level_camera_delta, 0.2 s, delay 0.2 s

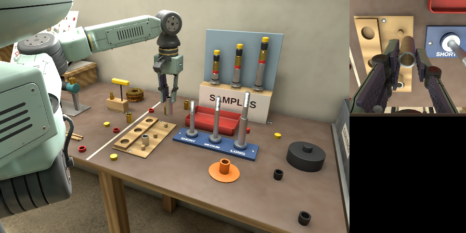R -22 342 798, 0 100 0, 90 0 -43, 22. Base. Camera 1236, 0 47 88, 100 1 0

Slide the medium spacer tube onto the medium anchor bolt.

R562425463500500500478
